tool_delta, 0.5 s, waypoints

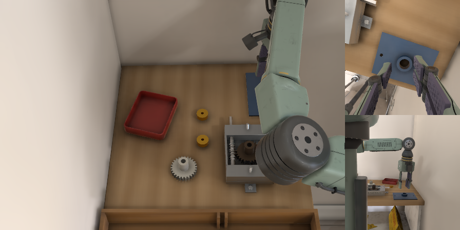R 176 921 841, -9 100 -3, -28 0 96, 39. Camera 992, -5 78 62, 100 6 0

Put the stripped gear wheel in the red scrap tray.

R547437468501545499501
